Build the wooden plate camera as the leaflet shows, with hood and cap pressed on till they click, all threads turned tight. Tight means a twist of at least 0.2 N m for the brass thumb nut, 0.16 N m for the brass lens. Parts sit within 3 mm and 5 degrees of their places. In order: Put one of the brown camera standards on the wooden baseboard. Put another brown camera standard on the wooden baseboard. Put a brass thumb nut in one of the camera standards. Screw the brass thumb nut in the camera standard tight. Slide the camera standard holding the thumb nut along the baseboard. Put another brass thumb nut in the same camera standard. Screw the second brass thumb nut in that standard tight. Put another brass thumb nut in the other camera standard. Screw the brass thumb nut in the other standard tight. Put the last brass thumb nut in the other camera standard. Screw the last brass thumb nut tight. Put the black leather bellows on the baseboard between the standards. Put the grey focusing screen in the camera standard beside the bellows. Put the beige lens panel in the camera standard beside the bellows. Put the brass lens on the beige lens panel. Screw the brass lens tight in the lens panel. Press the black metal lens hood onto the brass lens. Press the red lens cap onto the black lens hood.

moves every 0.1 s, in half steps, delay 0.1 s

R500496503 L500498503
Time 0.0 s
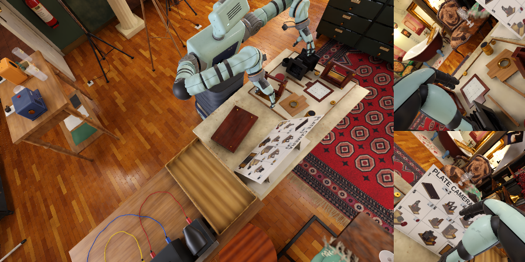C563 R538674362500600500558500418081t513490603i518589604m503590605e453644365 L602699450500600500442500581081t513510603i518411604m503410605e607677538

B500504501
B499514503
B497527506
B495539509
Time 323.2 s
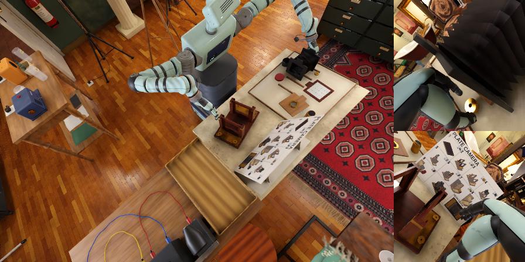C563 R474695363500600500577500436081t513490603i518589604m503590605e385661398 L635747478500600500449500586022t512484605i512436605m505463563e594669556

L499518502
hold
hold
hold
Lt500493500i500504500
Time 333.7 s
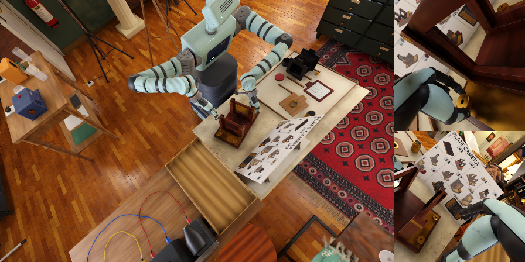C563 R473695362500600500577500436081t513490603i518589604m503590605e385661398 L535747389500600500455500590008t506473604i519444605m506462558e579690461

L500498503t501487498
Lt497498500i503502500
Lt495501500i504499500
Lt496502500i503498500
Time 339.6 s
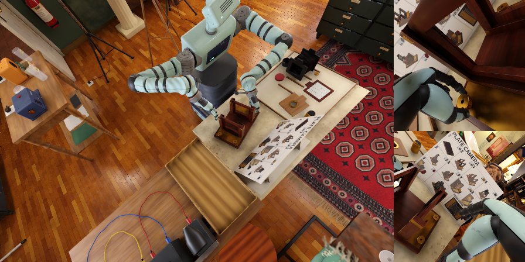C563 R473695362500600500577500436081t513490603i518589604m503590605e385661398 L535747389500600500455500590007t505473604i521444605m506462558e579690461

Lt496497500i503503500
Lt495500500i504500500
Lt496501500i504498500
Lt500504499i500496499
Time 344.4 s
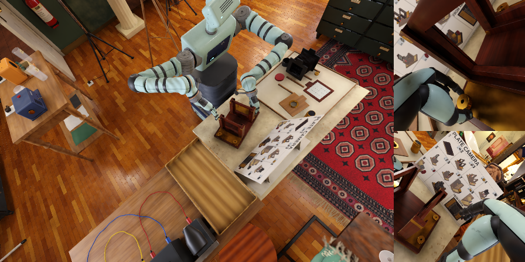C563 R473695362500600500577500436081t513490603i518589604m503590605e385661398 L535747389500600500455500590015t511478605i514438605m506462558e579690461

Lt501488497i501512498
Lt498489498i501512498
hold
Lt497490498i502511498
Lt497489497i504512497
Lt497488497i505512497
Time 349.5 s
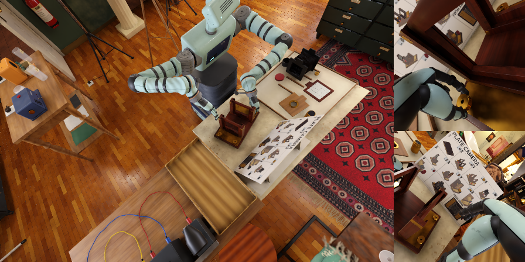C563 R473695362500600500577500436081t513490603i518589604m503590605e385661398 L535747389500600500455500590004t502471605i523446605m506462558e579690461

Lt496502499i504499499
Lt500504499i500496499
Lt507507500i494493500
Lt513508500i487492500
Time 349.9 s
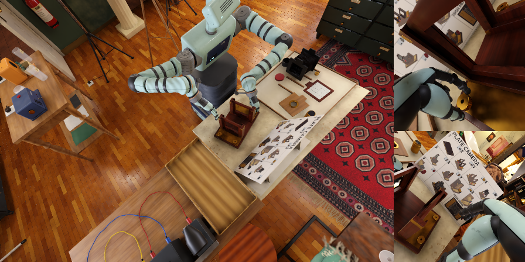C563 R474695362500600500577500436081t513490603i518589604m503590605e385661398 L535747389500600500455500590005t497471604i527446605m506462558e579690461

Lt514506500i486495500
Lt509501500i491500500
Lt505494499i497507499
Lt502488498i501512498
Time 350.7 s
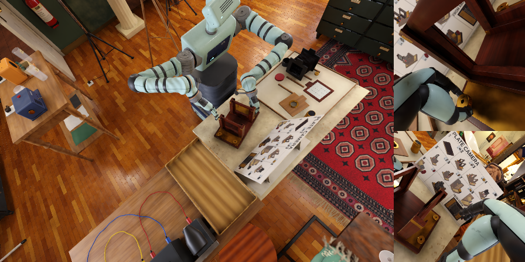C563 R473695362500600500577500436081t513490603i518589604m503590605e385661398 L535747389500600500455500590010t512474604i513442605m506462558e579690461

Lt496489497i504512497
Lt496488498i505512497
Lt497487498i504513497
Lt499486498i503513497
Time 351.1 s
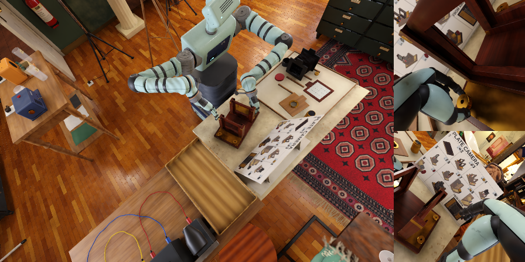C563 R473695362500600500577500436081t513490603i518589604m503590605e385661398 L535747389500600500455500590008t507473604i517443605m506462558e579690461

Lt500487498i501513497
Lt497497500i503504500
Lt496500500i503501500
Lt495501500i504499500
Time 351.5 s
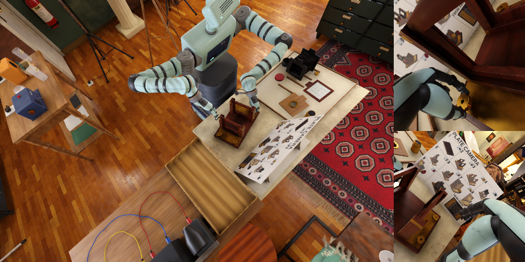C563 R473695362500600500577500436081t513490603i518589604m503590605e385661398 L535747389500600500455500590003t501470604i524447605m506462558e579690461

Lt498503500i502497500
Lt504506500i496494500
Lt511507500i489493500
Lt515507500i486494500
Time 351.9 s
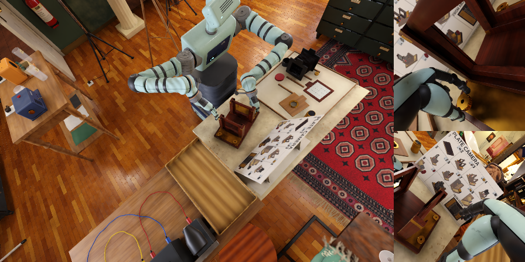C563 R474695362500600500577500436081t513490603i518589604m503590605e385661398 L535747389500600500455500590007t498473605i526444606m506462558e579690461

Lt512503499i490498499
Lt507497499i495504499
Lt502490498i499510498
Lt501488498i501512498
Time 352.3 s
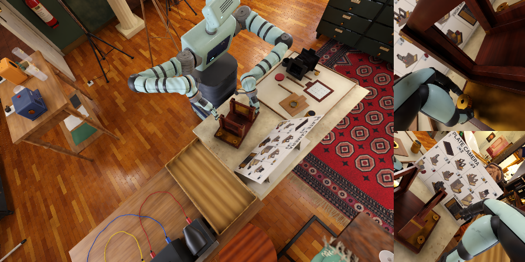C563 R473695362500600500577500436081t513490603i518589604m503590605e385661398 L535747389500600500455500590013t513477604i513440605m506462558e579690461

Lt498490498i502511498
Lt497490498i502511498
Li503511497
Lt497489497i504512497
Lt496488497i504512497
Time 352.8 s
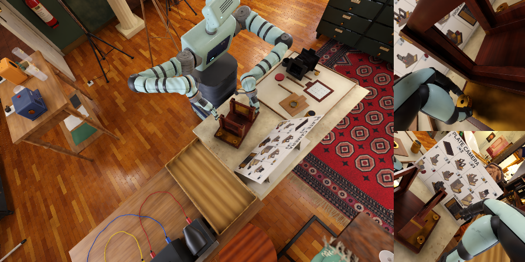C563 R473695362500600500577500436081t513490603i518589604m503590605e385661398 L535747389500600500455500590010t511474605i514442605m506462558e579690461

Lt496487497i504513497
Lt497486498i503513497
Lt499486498i502513497
Lt501487498i501513497
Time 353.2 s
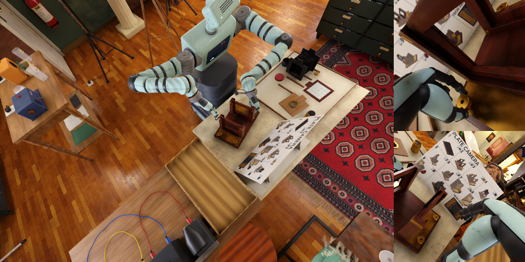C563 R473695362500600500577500436081t513490603i518589604m503590605e385661398 L535747389500600500455500590005t503472604i521445605m506462558e579690461

Lt496498500i503503500
Lt495501500i504499500
Lt496502500i503498500
Lt501505500i499495500
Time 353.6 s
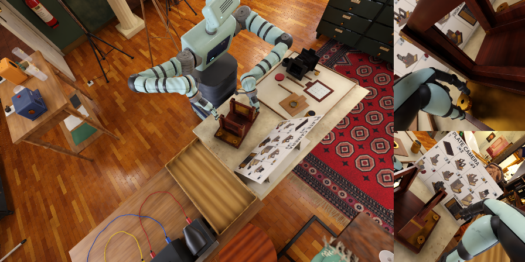C563 R473695362500600500577500436081t513490603i518589604m503590605e385661398 L535747389500600500455500590003t499470605i526447605m506462558e579690461

Lt508507500i492493500
Lt514507500i487493500
Lt514505500i488496500
Lt509500499i493502499
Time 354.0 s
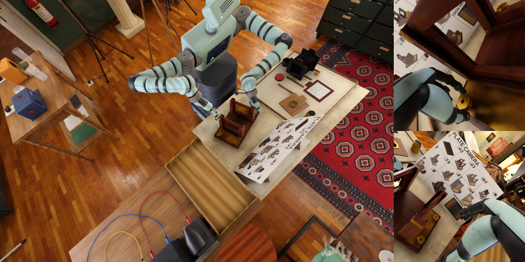C563 R473695362500600500577500436081t513490603i518589604m503590605e385661398 L535747389500600500455500590012t505476605i520440605m506462558e579690461

Lt504493498i498508499
Lt501488497i500512498
Lt498489498i501512498
hold
Lt498490498i503511498
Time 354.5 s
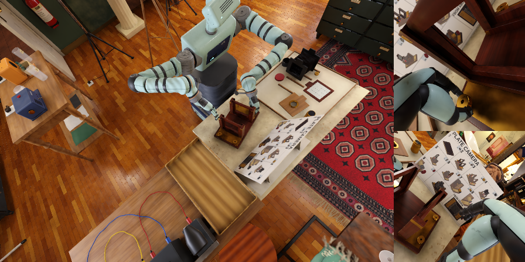C563 R473695362500600500577500436081t513490603i518589604m503590605e385661398 L535747389500600500456500590010t512475604i512442605m506462558e579690461

Lt498489497i504511497
Lt497488497i505512497
Lt496487498i504512497
Lt497487498i503513497
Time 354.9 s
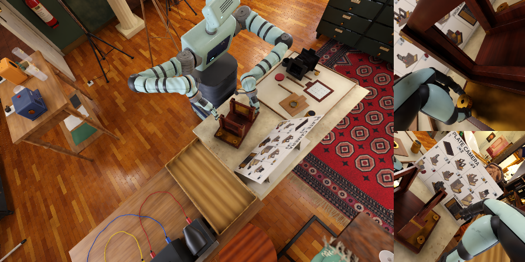C563 R474695362500600500577500436081t513490603i518589604m503590605e385661398 L535747389500600500455500590009t508474604i517443605m506462558e579690461

Lt498486498i502513497
Lt500486498i501513497
Lt496496499i503503499
Lt495499500i503500500
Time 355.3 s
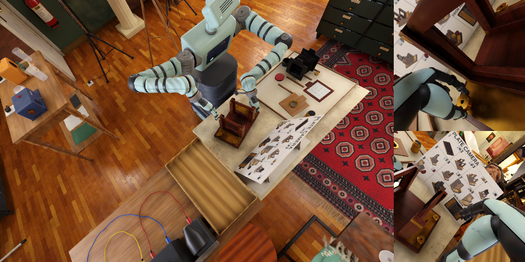C563 R473695362500600500577500436081t513490603i518589604m503590605e385661398 L535747389500600500455500590004t502471605i523446605m506462558e579690461

Lt495501500i503499500
Lt499503500i501497500
Lt505507500i495494500
Lt512508500i489493500
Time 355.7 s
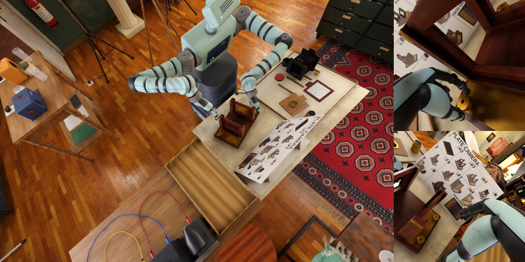C563 R474695362500600500577500436081t513490603i518589604m503590605e385661398 L535747389500600500455500590005t498471604i526445605m506462558e579690461

Lt514507500i486494500
Lt511502499i490499499
Lt506495499i496505499
Lt502489498i500511499
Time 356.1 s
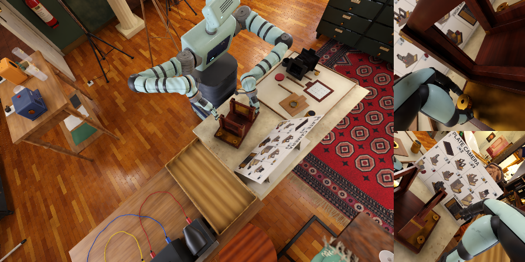C563 R473695362500600500577500436081t513490603i518589604m503590605e385661398 L535747389500600500455500590014t512478604i512439605m506462558e579690461

Lt501488498i502512499
Lt498490498
Li502511497
Lt497490498i503511497
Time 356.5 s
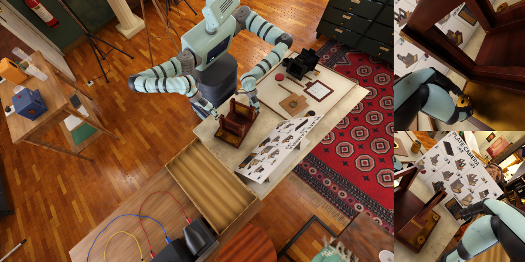C563 R473695362500600500577500436081t513490603i518589604m503590605e385661398 L535747389500600500456500590009t512474604i513442606m506462558e579690461

Lt497489498i504512497
Lt496488497i504512497
Lt497487497i504512497
Lt498486498i503513497
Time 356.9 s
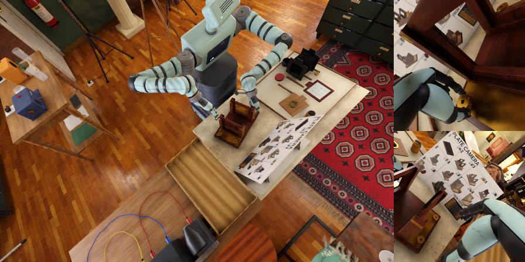C563 R473695362500600500577500436081t513490603i518589604m503590605e385661398 L535747389500600500455500590008t507473604i518443606m506462558e579690461

Lt499486498i501513497
Li499513497
Lt496498499i503502499
Lt495501500i504499500
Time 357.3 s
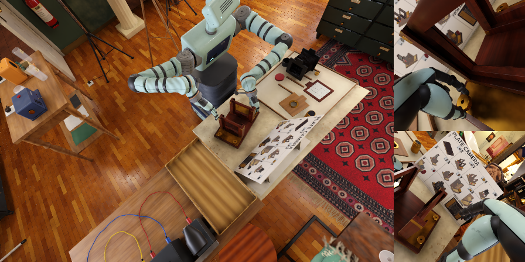C563 R473695362500600500577500436081t513490603i518589604m503590605e385661398 L535747389500600500455500590003t501470604i523446606m506462558e579690461

Lt497503500i503498500
Lt503506500i498495500
Lt510507500i491493500
Lt514507500i486493500
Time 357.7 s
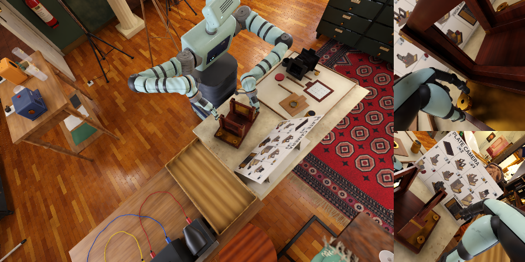C563 R474695362500600500577500436081t513490603i518589604m503590605e385661398 L535747389500600500455500590006t498472604i526445605m506462558e579690461

Lt513504500i489497500
Lt508498499i494503499
Lt503491498i499509498
Lt501488498i501512498
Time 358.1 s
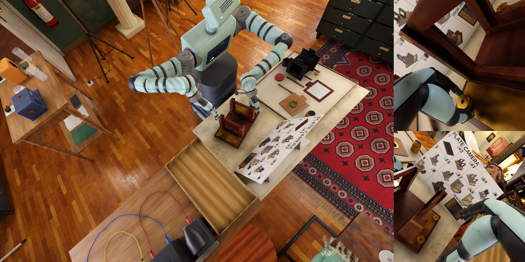C563 R473695362500600500577500436081t513490603i518589604m503590605e385661398 L535747389500600500455500590014t513477604i513439605m506462558e579690461

Lt498490498i501511498
Li502511498
Lt497490497
L500498503t497489497i504511497
Lt496488497i505512497
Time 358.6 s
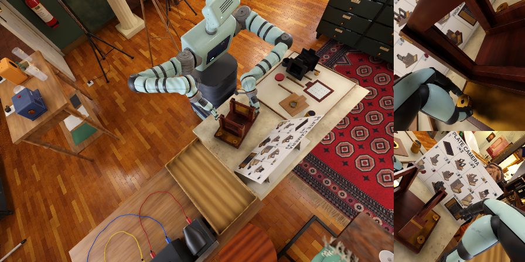C563 R473695362500600500577500436081t513490603i518589604m503590605e385661398 L535747389500600500455500590009t512474604i513442605m506462558e579690461

Lt496488498i505512497
Lt497487498i503513497
Lt499486498i502513497
hold
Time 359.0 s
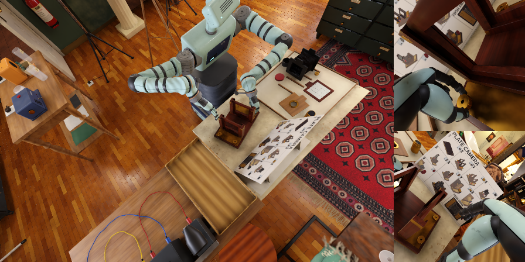C563 R473695362500600500577500436081t513490603i518589604m503590605e385661398 L535747389500600500455500590006t505472604i520444605m506462558e579690461

Lt497497500i503503500
Lt496501500i504500500
Lt496502500i504498500
Lt500504500i500496500
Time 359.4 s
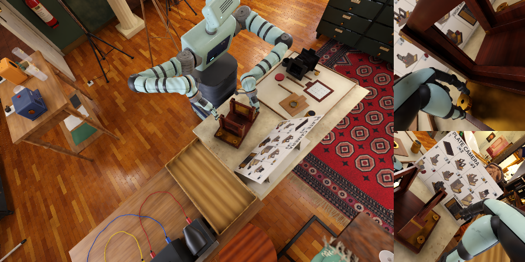C563 R473695362500600500577500436081t513490603i518589604m503590605e385661398 L535747389500600500455500590003t499470605i525447605m506462558e579690461

Lt506507500i493493500
Lt513507500i487493500
Lt514506500i487495500
Lt510501499i492501499
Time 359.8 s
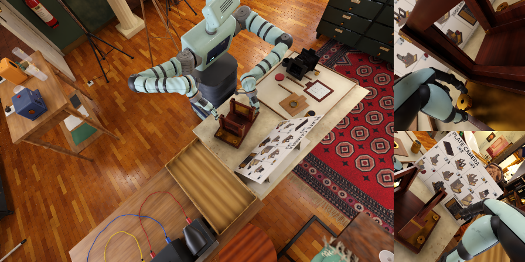C563 R473695362500600500577500436081t513490603i518589604m503590605e385661398 L535748389500600500455500590012t504476605i520440605m506462558e579690461

Lt505494498i497507499
Lt501488497i500512498
Lt498489498i501512498
hold
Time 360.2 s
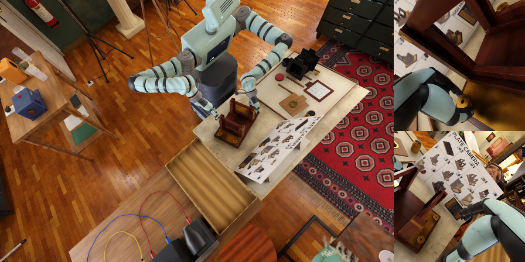C563 R473695362500600500577500436081t513490603i518589604m503590605e385661398 L535748389500600500455500590010t513475604i512442605m506462558e579690461

Lt497490498i502511498
Lt497489497i504511497
Lt497489497i505512497
Lt496488497i505512497
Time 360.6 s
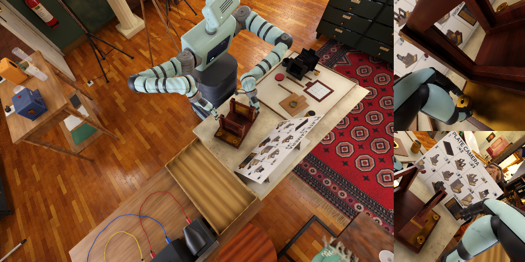C563 R473695362500600500577500436081t513490603i518589604m503590605e385661398 L535747389500600500455500590009t511474604i513442605m506462558e579690461

Lt497487498i504513497
Lt498486498
Li501513497
Lt497497500i503504500
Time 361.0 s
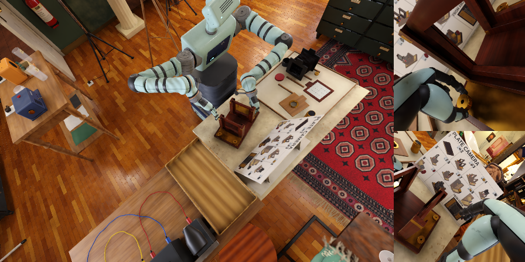C563 R473695362500600500577500436081t513490603i518589604m503590605e385661398 L535747389500600500455500590005t503471604i521445605m506462558e579690461

Lt496499500i503501500
Lt495501500i504499500
Lt498503500i502497500
Lt504506500i496494500
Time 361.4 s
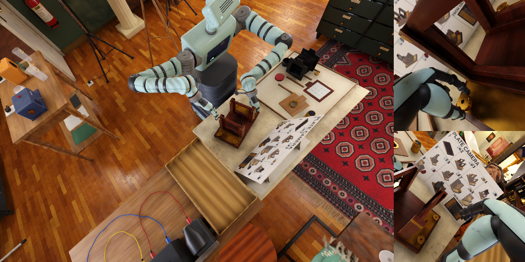C563 R474695362500600500577500436081t513490603i518589604m503590605e385661398 L535747389500600500455500590003t499470604i525447606m506462558e579690461

Lt511507500i489493500
Lt515507500i486494500
Lt512503499i490498499
Lt506497499i495504499
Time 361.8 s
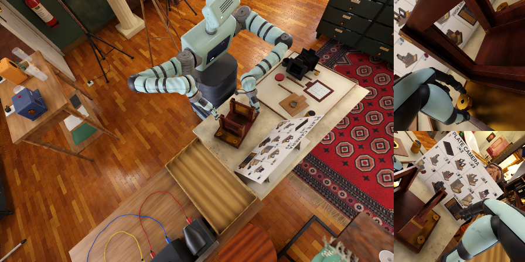C563 R473695362500600500577500436081t513490603i518589604m503590605e385661398 L535748389500600500455500590013t507477605i517439606m506462558e579690461

Lt502490498i499510498
Lt501488498i501512498
Lt498490498i502511498
Lt498490498i502511498
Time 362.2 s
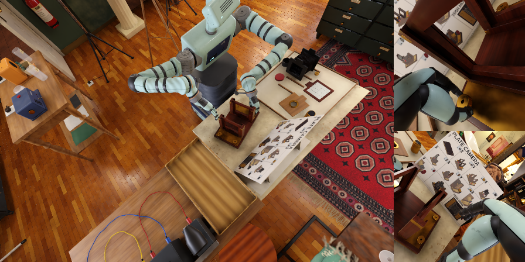C563 R473695362500600500577500436081t513490603i518589604m503590605e385661398 L535747389500600500456500590010t513475604i512442605m506462558e579690461

Lt497490498i503511498
Lt497489497i504512497
Lt496488497i504512497
Lt497487497i504513497
Lt497486498i503513497
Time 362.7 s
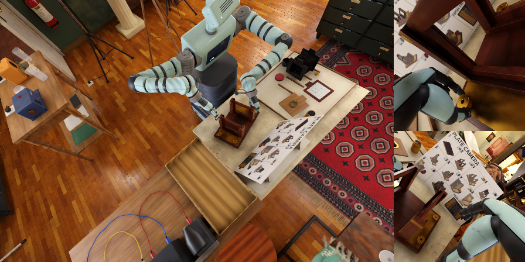C563 R473695362500600500577500436081t513490603i518589604m503590605e385661398 L535747389500600500455500590009t508474604i517443605m506462558e579690461

Lt499486498i502513497
Li501513497
Lt496498500i503503500
Lt495501500i504499500
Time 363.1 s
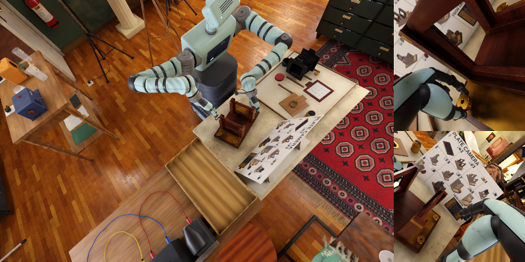C563 R473695362500600500577500436081t513490603i518589604m503590605e385661398 L535747389500600500455500590004t502470604i523446605m506462558e579690461

Lt497502500
Lt502505500i499495500
Lt508507500i492493500
Lt514508500i487493500
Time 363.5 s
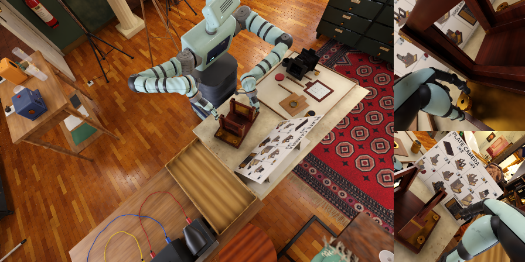C563 R474695362500600500577500436081t513490603i518589604m503590605e385661398 L535748389500600500455500590005t498471604i527445605m506462558e579690461

Lt513506500i487496500
Lt509499499i493502499
Lt504492498i498508498
Lt501488497i501512498
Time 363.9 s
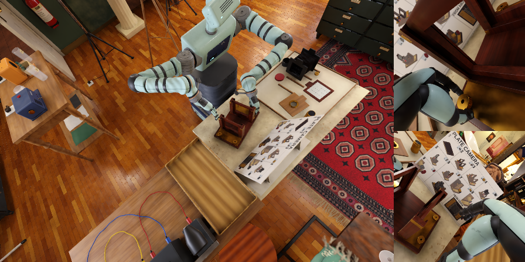C563 R473695362500600500577500436081t513490603i518589604m503590605e385661398 L535748389500600500455500590015t512478605i512439605m506462558e579690461

Lt498489498i501512498
hold
Lt498490498i503511498
Lt497489497i504511497
Lt497488497i505512497
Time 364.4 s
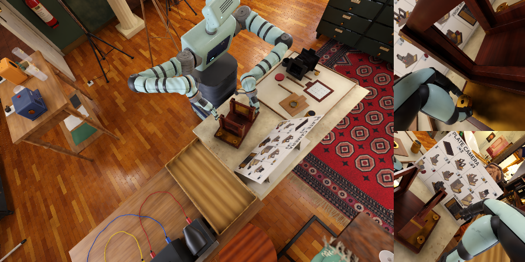C563 R473695362500600500577500436081t513490603i518589604m503590605e385661398 L535747389500600500456500590010t511474604i513442605m506462558e579690461

Lt496488497i504512497
Lt497487498i503513497
Lt498486498i502513497
Lt500486498i501513497
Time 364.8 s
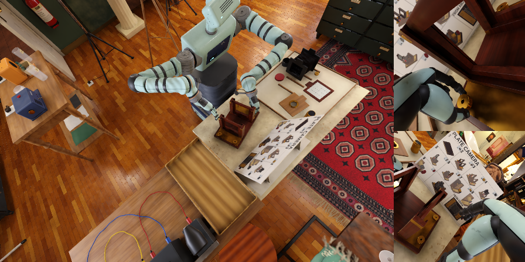C563 R473695362500600500577500436081t513490603i518589604m503590605e385661398 L535747389500600500455500590007t505473604i519444605m506462558e579690461

Lt496497500i503504500
Lt496500500i504501500
Lt496501500i504499500
Lt499503499i501497499
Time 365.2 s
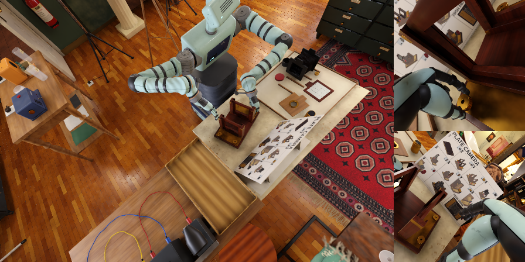C563 R473695362500600500577500436081t513490603i518589604m503590605e385661398 L535747389500600500455500590003t499470605i525446606m506462558e579690461

Lt505506500i495494500
Lt512508500i489493500
Lt515507500i487494500
Lt511502499i491499499
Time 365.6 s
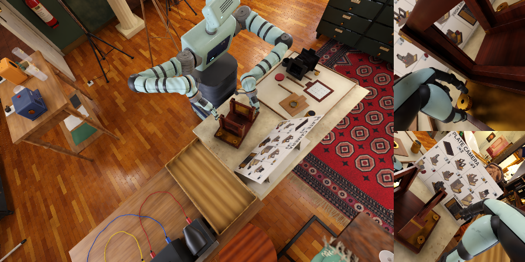C563 R473695362500600500577500436081t513490603i518589604m503590605e385661398 L535748389500600500456500590011t503475605i521441605m506462558e579690461

Lt506495499i496505499
Lt502490498i500511498
Lt501488498i501512498
Lt498490498
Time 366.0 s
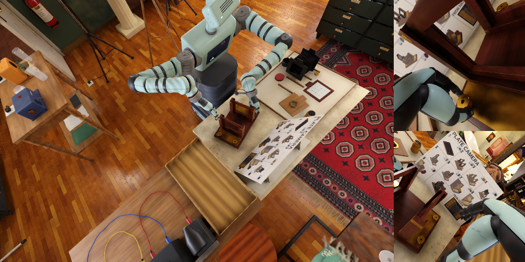C563 R473695362500600500577500436081t513490603i518589604m503590605e385661398 L535748389500600500456500590011t513475604i513441605m506462558e579690461

Lt497490498i502511498
Lt497490498i503511498
L500498503t496489497i504512497
Lt496488497i504512497
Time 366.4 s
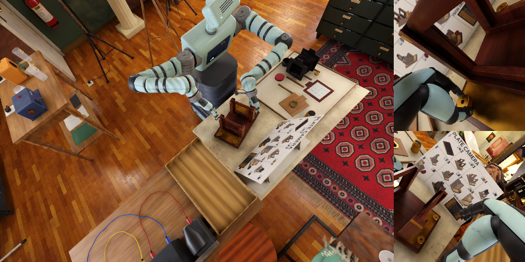C563 R473695362500600500577500436081t513490603i518589604m503590605e385661398 L535747389500600500455500590009t512474604i513442605m506462558e579690461

Lt497487497i504513497
Lt498487498i503513497
Lt500486498i502513497
Lt501487498
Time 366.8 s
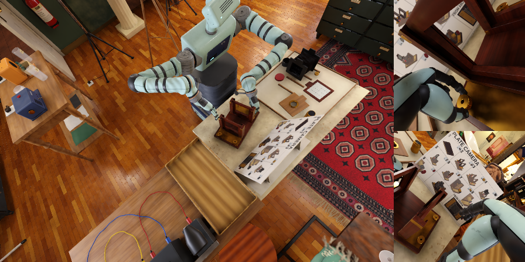C563 R473695362500600500577500436081t513490603i518589604m503590605e385661398 L535748389500600500455500590006t504472604i521445605m506462558e579690461

Lt496498500i503501500
Lt495502500i504499500
Lt497503500i503497500
Lt502506500i497495500
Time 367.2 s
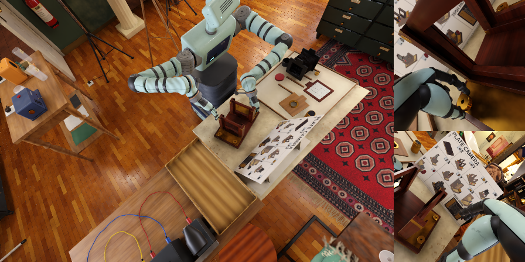C563 R473695362500600500577500436081t513490603i518589604m503590605e385661398 L535748389500600500455500590003t498470604i526447605m506462558e579690461

Lt510507500i491493500
Lt514507500i486494500
Lt513504500i489497500
Lt508498499i494503499
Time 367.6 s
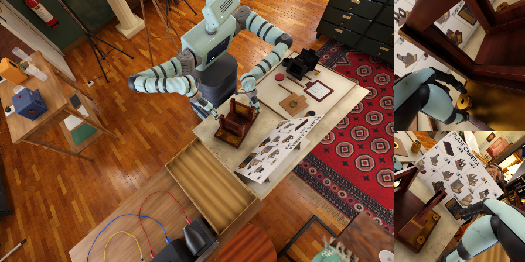C563 R473695362500600500577500436081t513490603i518589604m503590605e385661398 L535748389500600500455500590013t506476605i519440605m506462558e579690461

Lt503491498i499509499
Lt501488497i501512498
Lt498490498i501511498
Li502511498
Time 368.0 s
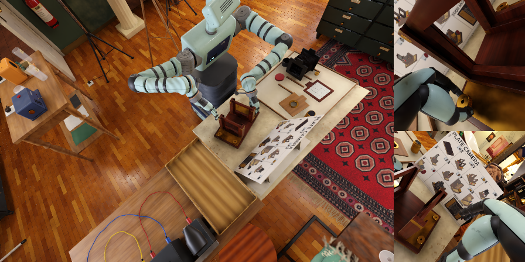C563 R473695362500600500577500436081t513490603i518589604m503590605e385661398 L535748389500600500455500590011t513475604i513441605m506462558e579690461

Lt497490498
Lt497489497i504512497
Lt496488497i504512497
Lt496487498i504513497
